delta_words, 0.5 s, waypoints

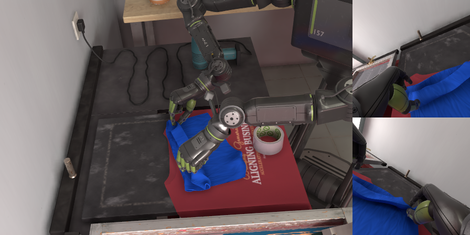R -73 900 985, -33 89 -31, -88 -41 -23, 0, tips 13 40 123, 16 56 125, 7 45 62, -10 43 56, -22 41 51. L -25 882 780, -5 99 13, 93 0 36, 29, tips 15 -16 125, 15 -76 126, 6 -43 74, -10 -40 66, -21 -39 60. Camera 946, -6 66 74, 100 8 0

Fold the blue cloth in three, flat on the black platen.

R right 0t503510497i502489496m500500501r500499500l500500500 L right 6 down 27 near 9 tipaway 2 tipright 6 open 1t500500500i500500500m500500500r500500500l500500500
